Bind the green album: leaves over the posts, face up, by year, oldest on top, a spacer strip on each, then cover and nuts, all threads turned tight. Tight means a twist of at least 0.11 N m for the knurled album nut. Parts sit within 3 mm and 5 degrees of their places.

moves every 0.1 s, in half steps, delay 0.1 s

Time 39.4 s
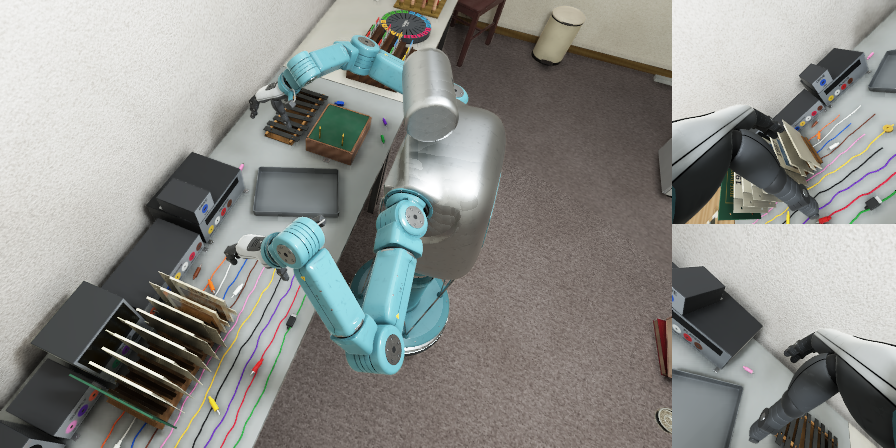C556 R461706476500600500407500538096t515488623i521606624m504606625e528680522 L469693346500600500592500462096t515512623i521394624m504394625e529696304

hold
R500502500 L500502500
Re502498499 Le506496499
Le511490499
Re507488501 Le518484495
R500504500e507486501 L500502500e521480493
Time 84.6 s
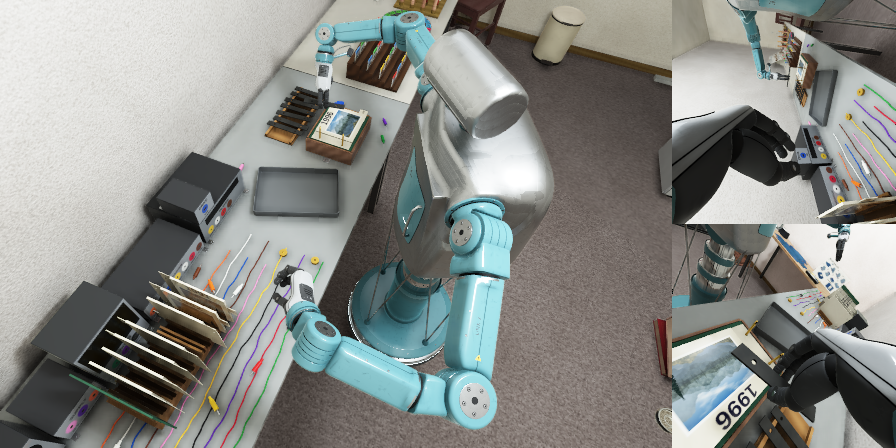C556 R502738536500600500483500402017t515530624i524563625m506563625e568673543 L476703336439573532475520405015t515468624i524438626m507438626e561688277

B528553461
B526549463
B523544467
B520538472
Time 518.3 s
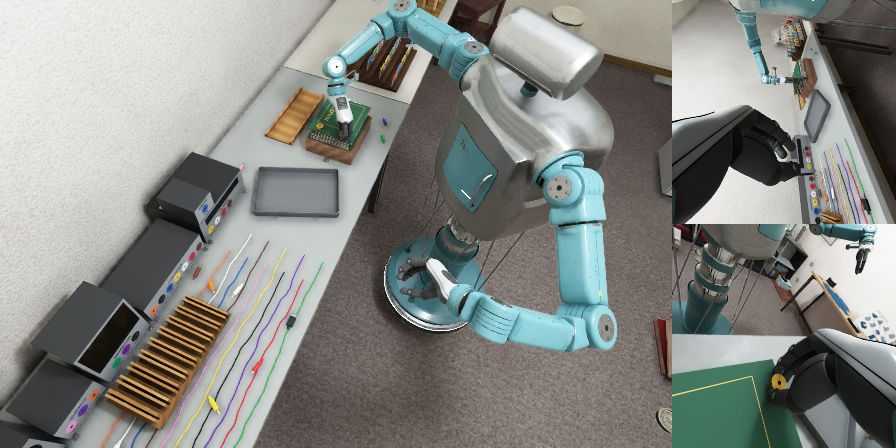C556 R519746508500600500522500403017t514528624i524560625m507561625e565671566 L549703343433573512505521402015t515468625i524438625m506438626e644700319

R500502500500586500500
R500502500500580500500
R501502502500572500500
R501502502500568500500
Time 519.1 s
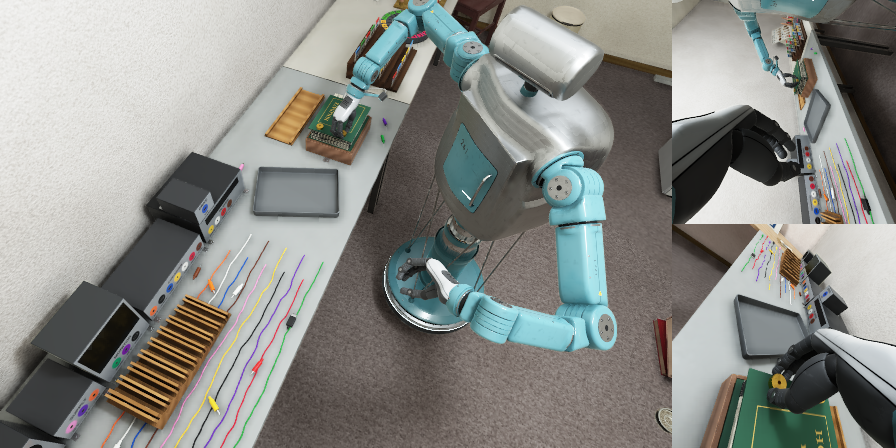C556 R519746508501600500424501435017t514529624i524560625m507562625e582670573 L549703343433573512505521402015t515468625i524438625m506438626e644700319

R503502501500574500500
R500502500501580502500
R500502500501584502500
R500502500500586500500t504511497i499493497e426504468
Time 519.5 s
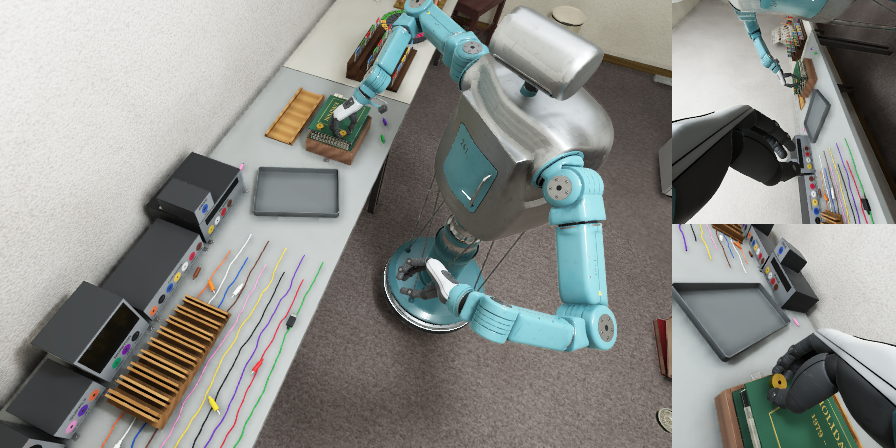C556 R519746508500600500401500483017t514529624i524561626m507562625e577671572 L549703343433573512505521402015t515468625i524438625m506438626e644700319

R500502500502586499500
R501502502502586499500
R502502499502586499500
R502502499502586499500
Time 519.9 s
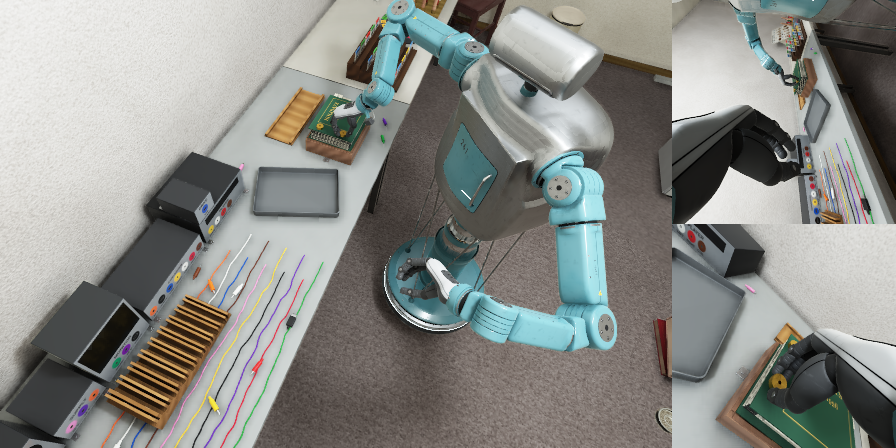C556 R519746508500600499410500544017t515529624i524560625m507562625e562672564 L549703343433573512505521402015t515468625i524438625m506438626e644700319

R502502499502586499500e434506438
R502500499502586499500
R502500499504580498500
R502502499501568497500
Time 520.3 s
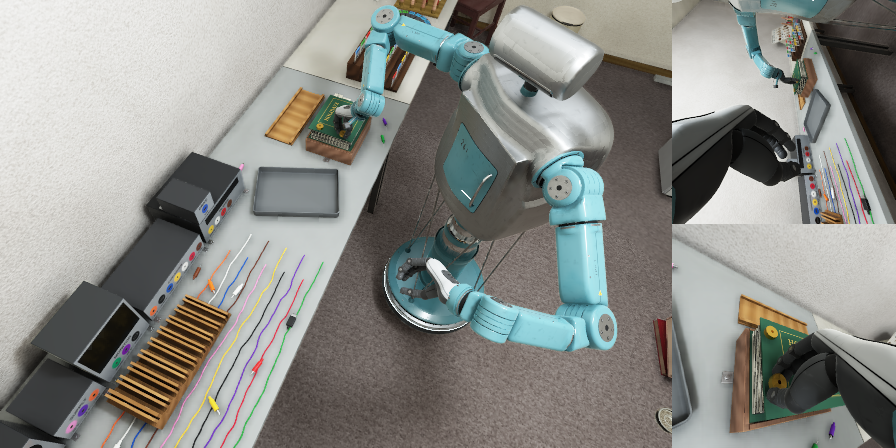C556 R519746509499600499454500589017t515529624i524561625m507562625e549674552 L549703343433573512505521402015t515468625i524438625m506438626e644700319

R502500499501548497500
hold
R501502497502506499500
hold
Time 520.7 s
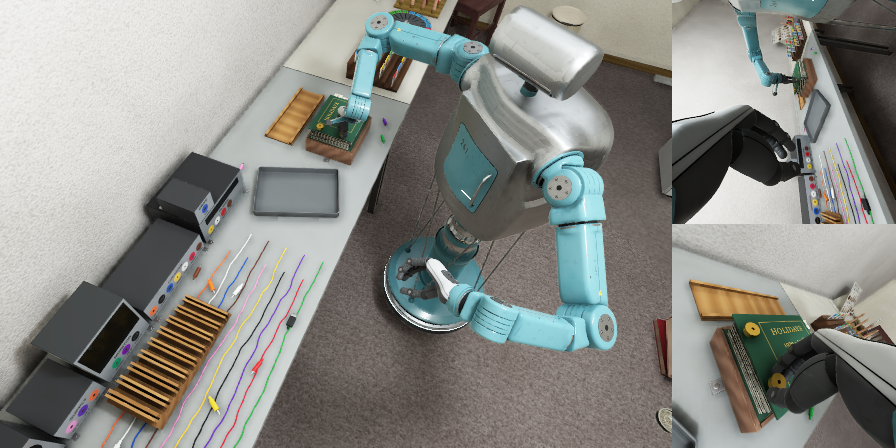C556 R519746509500600500487500599017t516529624i525561625m507562625e545676547 L549703343433573512505521402015t515468625i524438625m506438626e644700319

R500500500
Rt502506499i499496499m500497499
Rt500501500i500499500m500499500
Rt500499500i500501500m500501500
Rt500499500i500502500m500502500
Rt500498500i500502500m500502500
Rt500498500i500503500m500503500
Rt500498500
Rt500499500i500503500m500504500
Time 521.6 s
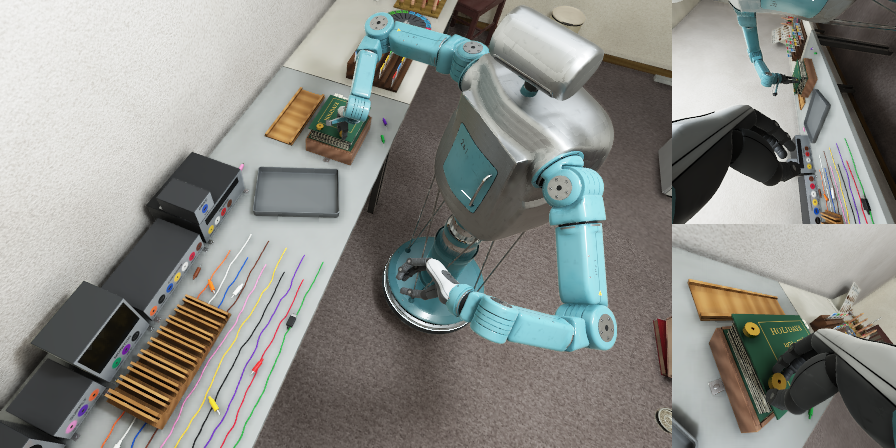C556 R519746509500600500488500599022t515527624i525564625m507565626e545676547 L549703343433573512505521402015t515468625i524438625m506438626e644700319

Rm500502500
Ri499502500
R502500499500496500500
R502500499500486500500
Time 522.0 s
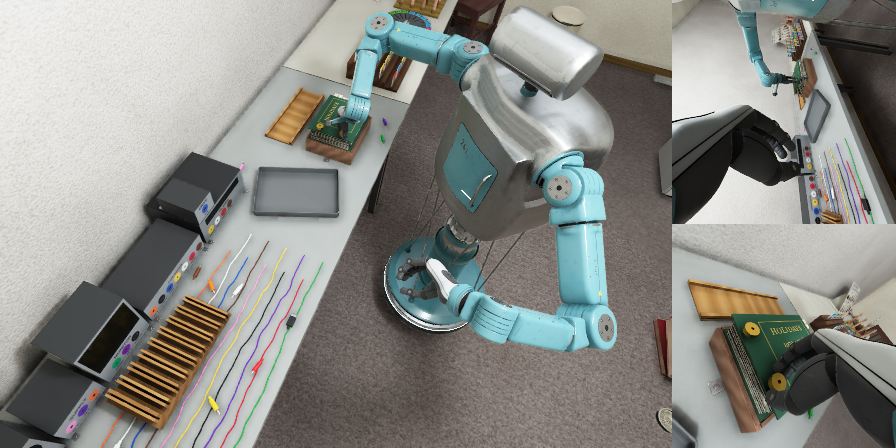C556 R519747509500600500488500599026t515526624i525567625m507568626e545676547 L549703343433573512505521402015t515468625i524438625m506438626e644700319

R502498499500476500500
R502496499498474501500
R502498499500460500500e512488518
R500500500500432500500
